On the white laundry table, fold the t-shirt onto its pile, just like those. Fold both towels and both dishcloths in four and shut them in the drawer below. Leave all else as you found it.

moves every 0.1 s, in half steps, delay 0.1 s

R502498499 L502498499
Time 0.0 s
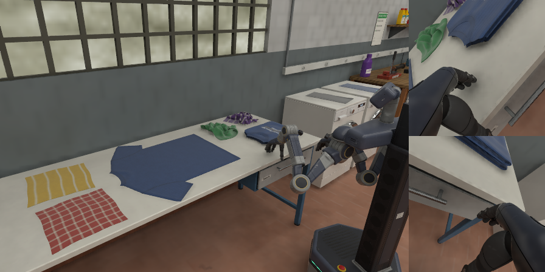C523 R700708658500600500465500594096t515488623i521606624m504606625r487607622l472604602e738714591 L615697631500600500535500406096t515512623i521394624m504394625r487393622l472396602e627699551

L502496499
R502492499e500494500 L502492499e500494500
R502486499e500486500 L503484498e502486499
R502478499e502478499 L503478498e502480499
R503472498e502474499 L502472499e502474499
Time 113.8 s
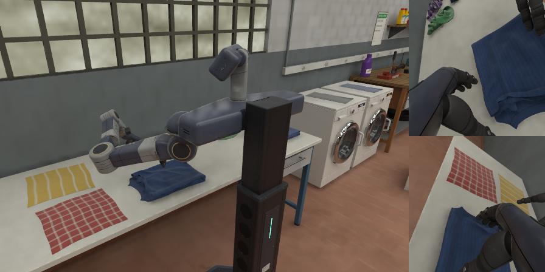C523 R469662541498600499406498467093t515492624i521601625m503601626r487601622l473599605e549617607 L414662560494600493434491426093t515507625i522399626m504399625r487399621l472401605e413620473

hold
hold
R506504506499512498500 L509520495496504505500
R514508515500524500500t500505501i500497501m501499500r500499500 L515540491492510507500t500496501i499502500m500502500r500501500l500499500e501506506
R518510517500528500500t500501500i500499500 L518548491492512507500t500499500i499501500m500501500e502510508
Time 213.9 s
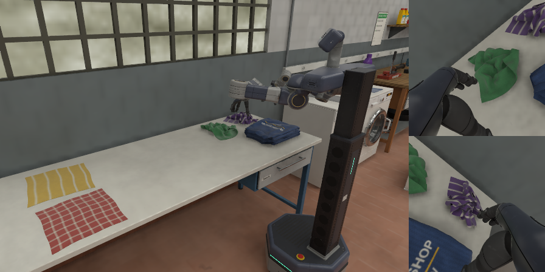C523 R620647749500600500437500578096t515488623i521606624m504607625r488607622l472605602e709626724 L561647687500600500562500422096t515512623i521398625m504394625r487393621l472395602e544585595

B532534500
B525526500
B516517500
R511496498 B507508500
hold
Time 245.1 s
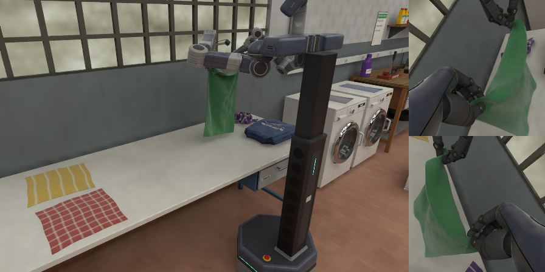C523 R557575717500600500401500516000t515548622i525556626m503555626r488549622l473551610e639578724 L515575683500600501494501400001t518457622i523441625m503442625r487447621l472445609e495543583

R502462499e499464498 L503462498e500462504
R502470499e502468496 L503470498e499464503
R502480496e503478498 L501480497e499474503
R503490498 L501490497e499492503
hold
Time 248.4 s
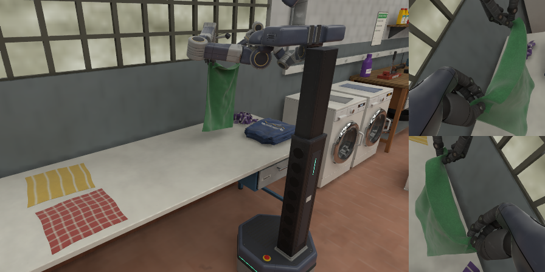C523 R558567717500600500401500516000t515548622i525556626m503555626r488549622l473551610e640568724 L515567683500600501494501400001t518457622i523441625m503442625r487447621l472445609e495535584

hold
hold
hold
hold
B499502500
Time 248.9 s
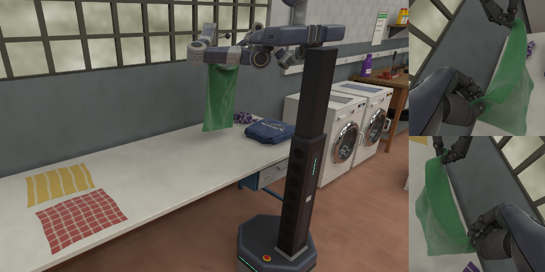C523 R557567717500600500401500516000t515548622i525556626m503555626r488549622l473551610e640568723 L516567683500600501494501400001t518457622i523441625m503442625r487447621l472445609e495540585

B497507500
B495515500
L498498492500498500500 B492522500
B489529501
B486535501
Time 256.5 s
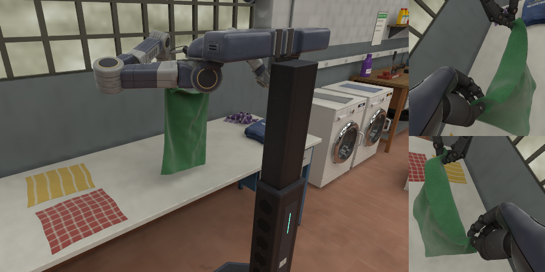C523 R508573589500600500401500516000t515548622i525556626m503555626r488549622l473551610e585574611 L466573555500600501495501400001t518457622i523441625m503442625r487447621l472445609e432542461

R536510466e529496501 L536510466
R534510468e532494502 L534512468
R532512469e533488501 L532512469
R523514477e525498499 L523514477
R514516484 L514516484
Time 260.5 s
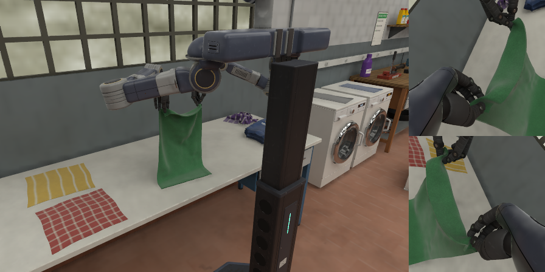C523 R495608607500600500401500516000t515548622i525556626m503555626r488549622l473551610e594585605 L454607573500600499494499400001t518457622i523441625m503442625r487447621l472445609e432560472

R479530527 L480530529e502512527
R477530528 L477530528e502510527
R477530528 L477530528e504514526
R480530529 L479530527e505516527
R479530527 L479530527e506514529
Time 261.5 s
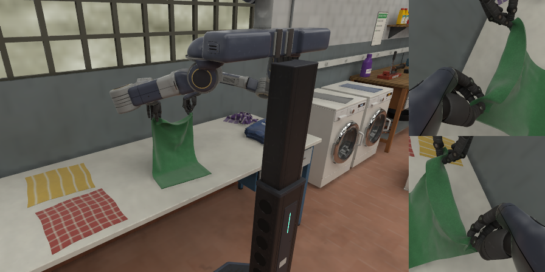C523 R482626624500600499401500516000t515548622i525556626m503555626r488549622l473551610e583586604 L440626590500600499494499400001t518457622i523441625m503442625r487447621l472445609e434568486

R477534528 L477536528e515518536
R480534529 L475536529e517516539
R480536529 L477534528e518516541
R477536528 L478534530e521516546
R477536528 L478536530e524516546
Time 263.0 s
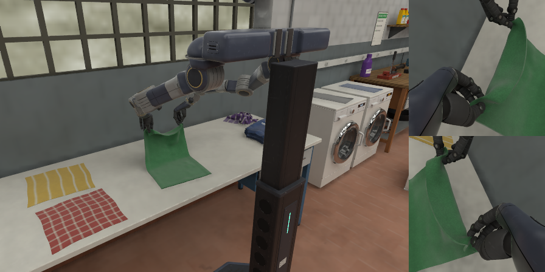C523 R466649643500600500401500516000t515548622i525556626m503555626r488549622l473551610e557582600 L425649609500600500494500400001t518457622i523441625m503442625r487447621l472445609e449576514

hold
L504496495
hold
hold
hold
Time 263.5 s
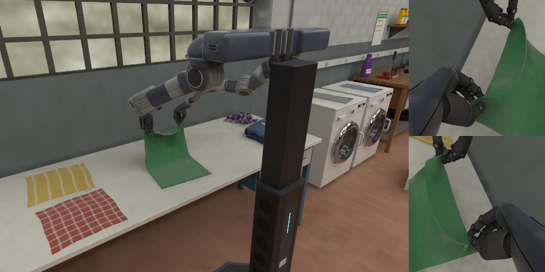C523 R466649643500600500401500516000t515548622i525556626m503555626r488549622l473551610e557582600 L425649609500600500494500400001t518457622i523441625m503442625r487447621l472445609e449576514

hold
hold
hold
R515504479 L512502481
R527510460500502500500 L522508463
R532512452 L529512455502502499500
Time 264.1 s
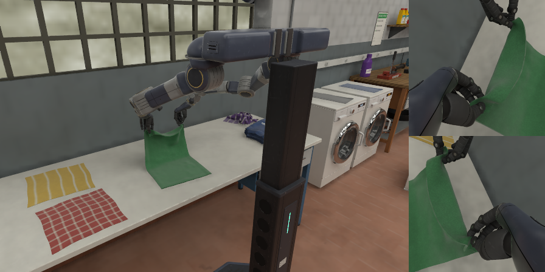C523 R468650641500600500401500516000t515548622i525556626m503555626r488549622l473551610e559583600 L426650607499600500494500400001t518457622i523441625m503442625r487447621l472445609e448577512

R530510453500502500500 L530510456
R529512455500502500500e540520497 L528512457500502500500
R529514455500502500500 L526512458e490508464
R530514456500502500500 L525514461499504498500e493506465
R528514457500502500500 L525514461
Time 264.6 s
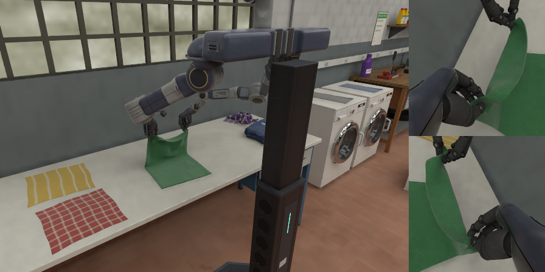C523 R476654628500600500402499519000t515548622i525556626m503555626r488549622l473551610e574591599 L433654596500600500492500400001t518457622i523441625m503442625r487447621l472445609e443581497

R524516459499504498500 L524516462500502500500
R522520463 L521520466500502500500
R522522463500502500500 L519524470500504500500
R522524463500502500500 L519524470
R521524466 L519522470498502501500
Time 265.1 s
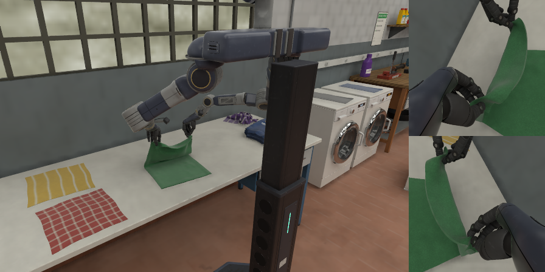C523 R482660618500600500402500521000t515548622i525556626m503555626r488549622l473551610e582599594 L439660587500600501489501401001t518457622i523441625m503442625r487447621l472445609e443585488

R522524468500502500500 L519522470498504501500
R521524466500504500500 L518522468
R521524466 L519524470500502500500e506512480
R521524466500502500500 L519524470500502500500e506510480
R520522467500502500500 L517522471e507510481
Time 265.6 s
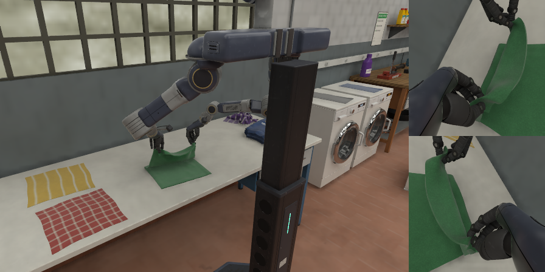C523 R488667609500600500403500523000t515548622i525556626m503555626r488549622l473551610e588605586 L443666578499600500487500401001t518457622i523441625m503442625r487447621l472445609e445589480

R513512478 L510512482500502500500
hold
L502498499
R503500501
hold
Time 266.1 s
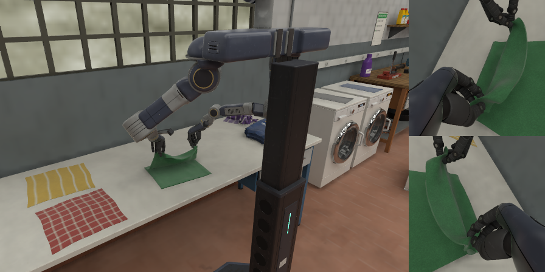C523 R489669605500600500403500524000t515548621i525556626m503555626r488549622l473551610e590608582 L445669575499600500486500401001t518457622i523441625m503442625r487447621l472445609e446591477

hold
hold
R503498498
hold
hold
R510512485500502500500 L507512489500502500500
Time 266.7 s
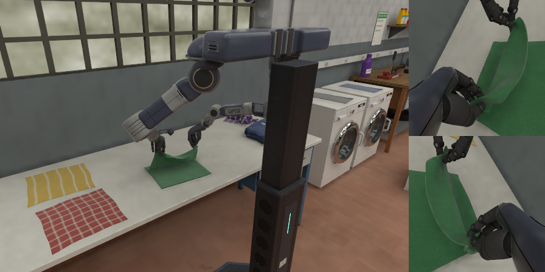C523 R490669605500600500403500524000t515548621i525556626m503555626r488549622l473551610e591608582 L445669575499600500486500401001t518457622i523441625m503442625r487447621l472445609e446591477

R517526471e513514478 L513526478
R521530466e517514473 L516530472500504500500
R521528466 L517528473
R520530467500502500500 L515530475500502500500
R521530469 L515530475500504500500
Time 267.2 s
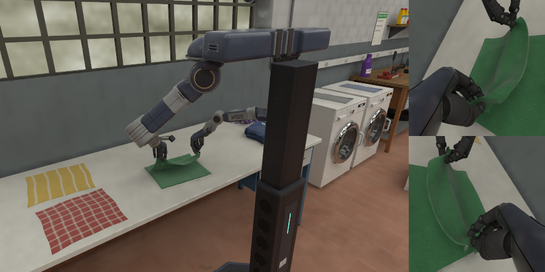C523 R494676598500600500403500525000t515548621i525556626m503555626r488549622l473551610e594611575 L448676570500600500483500401001t518457622i523441625m503442625r487447621l472445609e449594474

R521530469 L513530476500504500500
R519530470 L513530476500504500500
R517526473 L513528478
R514524477501500502500 L508524483502502499500
R512524481 L510522485
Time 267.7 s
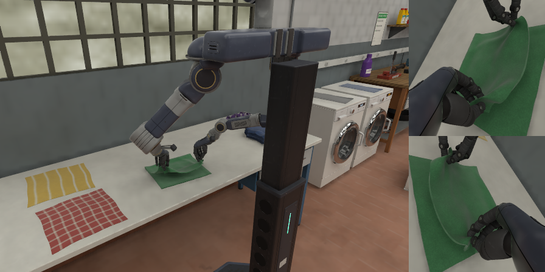C523 R498684590500600500403500526000t515548621i525556626m503555626r488549622l473551610e597615565 L451684564500600500480500402001t518457622i523441625m503442625r487447621l472445609e453599470

R513524483 L508522486501502502500
R513522483501500502500 L510522485501504502500e510508497
R512522481 L510522485502502499500e510508497
R512522481 L510522485502502499500
R512522481499500503500 L508520486
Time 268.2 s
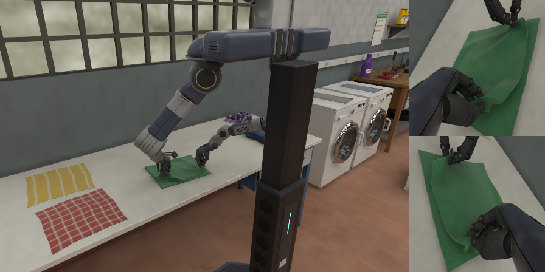C523 R501691585498600501404498526000t515548621i525556626m503555626r488549622l473551610e598617558 L453691560500600502478502402001t518457622i523441625m503442625r487447621l472445609e457602468

R510512489 L505512492
R505502497 L505504497t502473485
hold
L502498499
hold
hold
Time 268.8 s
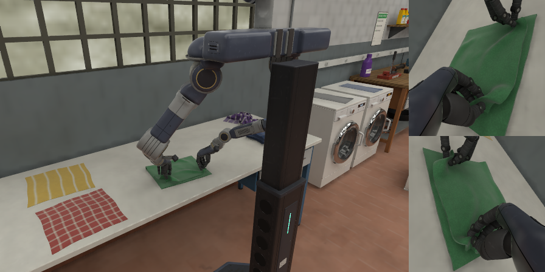C523 R502694584497600500404497526000t515548621i525556626m503555626r488549622l473551610e599617557 L454693558500600502477502403000t518457622i523441625m503442625r487447621l472445609e459603468

L500498500
hold
hold
hold
R504506495 L503504498
R505510492 L506510494
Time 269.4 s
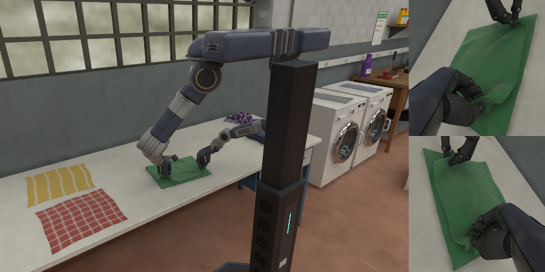C523 R502694584497600500404497526000t515548621i525556626m503555626r488549622l473551610e599617557 L453694559500600502477502403000t518457622i523441625m503442625r487447621l472445609e459603468

R505512492 L506512491
R505512492i494480491 L505510492
R506506494t503517491i495484493m501493496r500501500l500501500 L503506493t500480491i497515495m501507498r500499500l500499500
R507500496t501500499i495493497m501499498r500506500l500505500 L501502495t498497498i498506498m501502499r500496500l500495500
R508498498t500485504i495503500m501504500r500510500l499510500 L500498493t497508502i499501500m501499501r500493500l500494500
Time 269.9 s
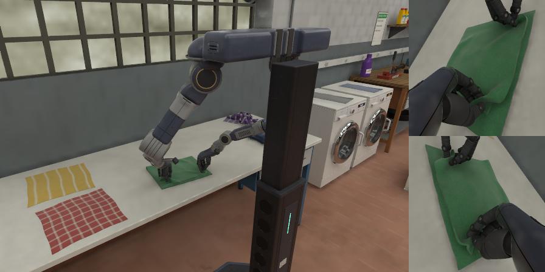C523 R503696582497600500404497526000t514551620i525555626m503555625r488550622l473552609e599617556 L454696557500600502477502403001t517457623i522440626m504442625r487446621l472445609e461605468

R506500499t501483504r500508500l500508500 L500498493t498510502i500499500m500497500r500493500l500493500
R506500499t504480505i497506500m500507501r500507500l500506500 L499498494t498512502i500497500m500495500r500494500l501494500
R508500498t502489502i499504500m500504501l500504500 L501498495t499507501m500496500
R508498498t501490500i499507499m500507500r500505500l500505500 L501498495t500505500i500495500m500495500r500496500l500495500
Rt500493500r500503500 L500500493i500497500m500497500
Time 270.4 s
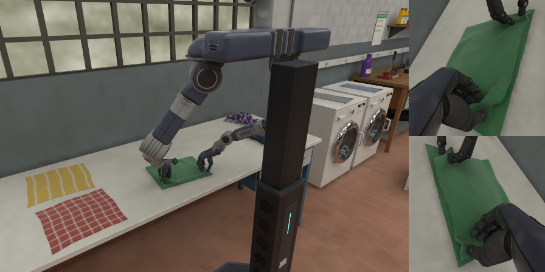C523 R504696582497600500404497526015t516531625i520561625m504561625r488562622l472563609e601617556 L454696556500600502477502403018t515470625i521438626m504437625r487437621l473435609e461605466

R506500499t500492500i500505500m500507500r500504500l500505500 L500500493t500504500i500495500m500496500r500495500l500495500
R507500496t500492500i501504501m500505500r500505500l500505500 L500498493t500503500
R507498496t500493500i501503501l500505500 L501498495t500505500i500495500m500495500r500495500l500495500
R506498499t500493499i501504500m500504500r500505500l500505500 L501498495t500503500i500498500m500497500r500497500l500497500
R506500499t500495500 L500498493t500506500i500495500m500495500r500495500l500495500
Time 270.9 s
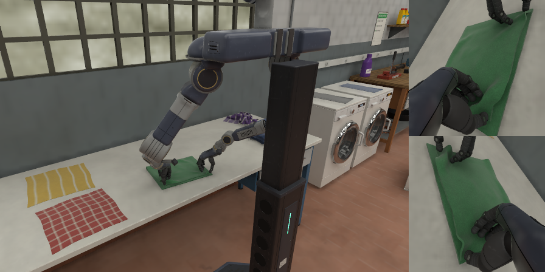C523 R506696581497600500404497526032t515521624i521568626m504569625r487568622l472571610e602617556 L454696554500600502477502403029t515475624i521431626m504431625r487430621l472428609e462605465

R505500497t500495500i500505500m500504500r500505500l500504500 L499498494t500503500i500497500m500497500r500497500l500497500
R507498496t500500501 L500500496502500499500t500506500i500494500m500495500r500495500l500495500
R508498498t500501500i500505500m500504500r500505500l500505500 L501500495t500503500i500497500m500497500r500497500l500498500
R506498499r500503500 L500498493t500506500i500495500m500494500r500494500l500495500
R506500499t500498500i500505500m500505500r500504500l500505500 L500498493t500503500i500498500m500497500r500497500l500497500
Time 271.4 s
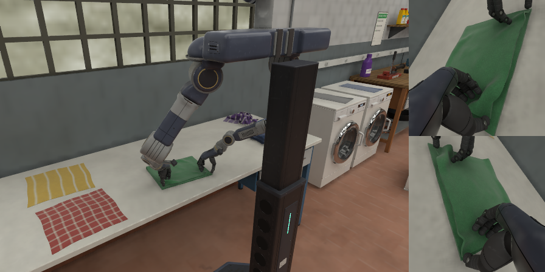C523 R507696581497600500404497526041t515518624i521574625m504574625r487575622l472577610e603616557 L453696553501600503477503403041t515481624i521425626m504425625r487424621l472423609e463605464

R508500498 L500498493t500506500i500494500m500494500r500494500l500494500
Rt500496500i500504500m500504500r500504500l500503500 L501498495t500503500i500497500m500498500r500498500l500497500
R505498497m500503500l500503500 L501498495t500506500i500494500m500494500r500495500l501496500
R507496496 L501498495m500496500l500496500
R508486498r500501500 L501488495
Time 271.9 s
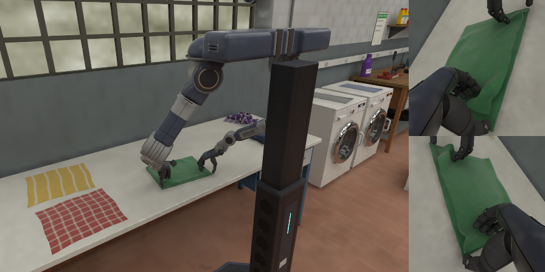C523 R508696581497600500404497526051t515514624i521580625m504580625r487580622l472583610e604616557 L453696551501600503477503403056t515488624i522418626m504418625r487418621l473416609e463605462

R506476499 L501476495e484486486
R506472499 L500470493
R508466498500502500500 L500466493500498500500t500499500r500501500l500501500
R513442502499508498500 L504444488498486501500i499501500m500501500
R517418508501512497500e530486510 L513418483498474501500t500498500i499502500m500502500r500502500l500502500
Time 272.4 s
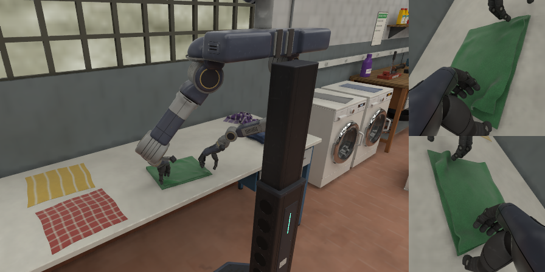C523 R509689580497600500404497528051t515514624i521580625m504580625r487581622l472583610e608615558 L453689550500600502479502402059t515490624i521416626m504416625r487416621l472414610e460602458

R519408507501516497500e533480527 L518406480497468499500t501495500m500501500
R521406508499516498500e527482526 L519406481497466499500t500498500i500503500m500503500r500502500l500502500e542506446
R520406509499516498500e522482529 L515406482497466499500t500496500m500502500e557518456
R518414510499516498500e514486522 L513412483497468499500t501490499i500506499m500504499
R512448504499510498500 L508446490497480499500t500501500i500501500m500501500
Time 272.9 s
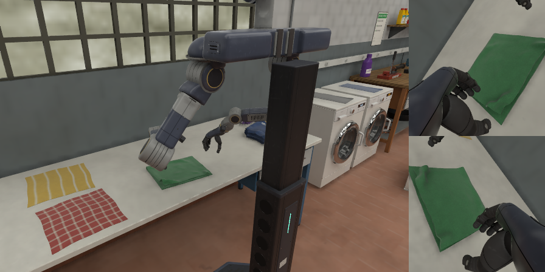C523 R514663583499600501409499542051t515514624i521580625m504580625r487581622l472583610e617610564 L456663544500600501509501400051t515485624i521420626m504419625r487419621l472417610e466600443

Li500499500
R499500498 L500500500
hold
hold
R503498498
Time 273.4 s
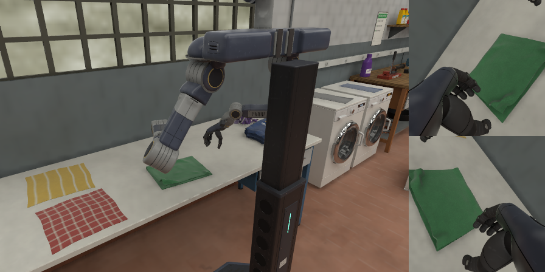C523 R515659584500600500410500545051t515514624i521580625m504580625r487581622l472583610e617609565 L457659544500600500515500401052t515487624i521420625m504420625r487419621l472417610e470601441

L505498497
hold
hold
hold
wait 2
R502498499e498510501 Le499508498
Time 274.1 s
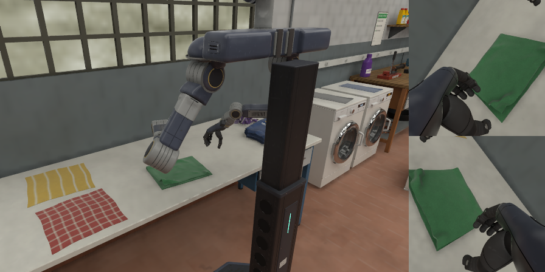C523 R515659584500600500410500544051t515514624i521580625m504580625r487581622l472583610e617609565 L457659544500600500515500401052t515487624i521420625m504420625r487419621l472417610e470601441

Re498518501 Le496514498
Re498522501 L501498497e496516498
Re497524502 Le495518499
R502498499e496528500 Le495522499
Re496532500 Le493526500
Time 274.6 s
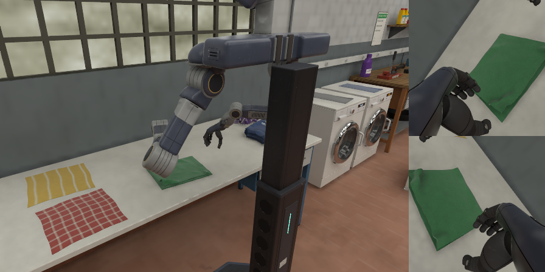C523 R515659584500600500410500545051t515514624i521580625m504580625r487581622l472583610e617613565 L457659543500600500515500401052t515487624i521420625m504420625r487419621l472417610e469605440

Re494536501 Le491528501
Re491540501 Le491530501
Re488544500 Le489532502
Re487546501 Le488534503
Re486548499 Le488534503
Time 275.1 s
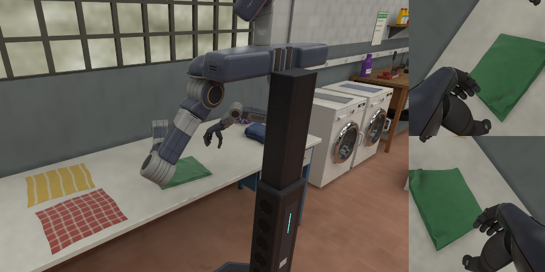C523 R515659584500600500410500544051t515514624i521580625m504580625r487581622l472583610e616623565 L457659543500600500515500401052t515487624i521420625m504420625r487419621l472417610e467613440

Re483548499 Le486534504
R502498499e480550498 Le485534507
Re478550499 Le485534507
Re477550500 L502498499e484532508
Re473550502 Le481530507
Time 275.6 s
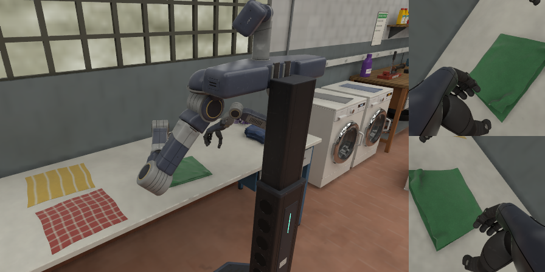C523 R515659584500600500410500544051t515514624i521580625m504580625r487581622l472583610e611637565 L457659543500600500515500401052t515487624i521420625m504420625r487419621l472417610e464622441

Re473548505 Le482530509
R502500499e474544511 Le482530509
Re475540520 Le480528510
Re479532527 Le480524510
Re484524528 Le482520509
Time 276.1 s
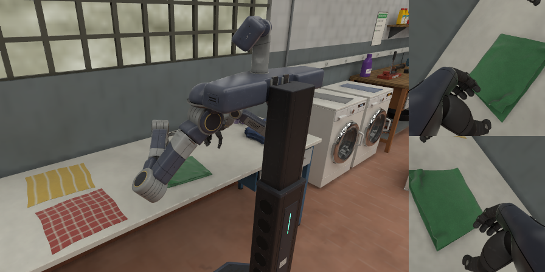C523 R515659584500600500410500544051t515514624i521580625m504580625r487581622l472583610e604650568 L457659543500600500515500401052t515487624i521420625m504420625r487419621l472417610e459631443

R502500499e487520524 Le485516507
Re488516523 Le487514506
Re491512520 L502502499e491512505
Le493508504
L502500499
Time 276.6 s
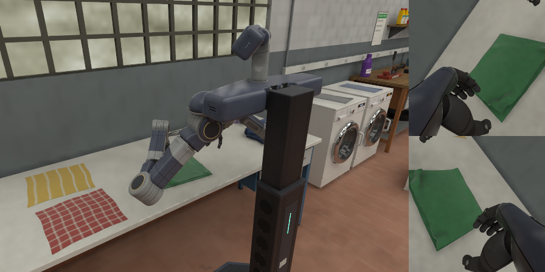C523 R515659584500600500410500544051t515514624i521580625m504580625r487581622l472583610e601655574 L457659543500600500515500401052t515487624i521420625m504420625r487419621l472417610e455635445

hold
hold
hold
R502508499500490500500 L496534509493502500500
R502514499500480500500 L494566520486506499500
R500516500500478500500 L492576526483508499500
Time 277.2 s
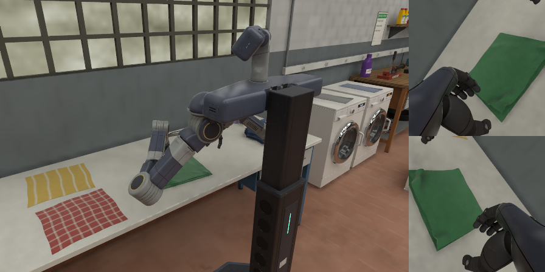C523 R515659583500600500409500542051t515514624i521580625m504580625r487581622l472583610e601655574 L457662544500600498515498401052t515487624i521420625m504420625r487419621l472417610e454636446

R500516500500478500500 L492576526483508499500
R502516499500476500500 L493576523483508499500
R501516497500476500500 L494572520483506499500e483504541
R496512498498478501500 L497554511490504499500e491504524
R492510498498478501500 L498536501
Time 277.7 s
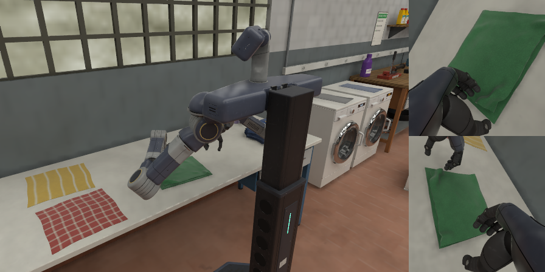C523 R515664583500600500402500520051t515514624i521580625m504580625r487581622l472583610e605655574 L454683550501598480507480402052t515487624i521420625m504420625r487419621l472417610e450637458

R490510495500478500500 L501528495
R490510495500478500500 L501524495
R491508496500480500500 L501518495
R493508497501482502500 L501514495
R493508497501482502500 L500512493
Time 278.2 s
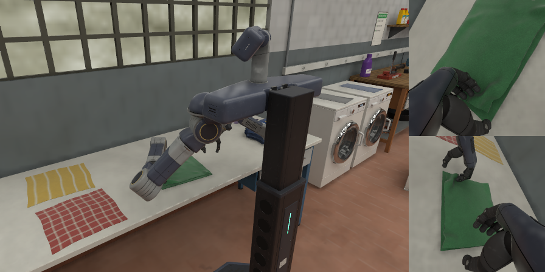C523 R512667583500600500400500500051t515514624i521580625m504580625r487581622l472583610e605653578 L454691550501598479506479402052t515487624i521420625m504420625r487419621l472417610e452640458

R493506497500482500500 L502512492
R493506497500482500500 L502512492
R493506497500482500500 L501506495
R495508496500480500500 L501480497
R493510492500478500500 L504454500
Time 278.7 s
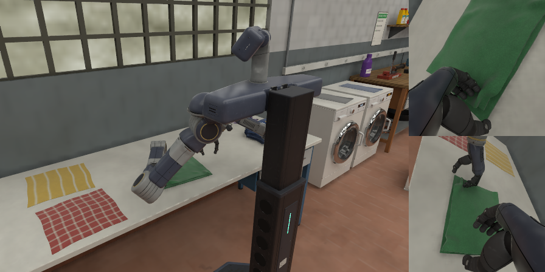C523 R509669582500600500402500482051t515514624i521580625m504580625r487581622l472583610e604651582 L454694548501598479506479402052t515487624i521420625m504420625r487419621l472417610e454641456

R493512492500478500500 L505442501
R493510492500480500500t500499500i500501500r500501500e494490518 L506444506500502500500m500499500e477478512
R494508494499486503500e495492515 L513462529502514499500e472480531
R495506496499490503500m500501500e495496508 L522482555505526497500t500501500i500499500r500499500e473486552
R495506496500494500500 L524492567507532496500e476488561
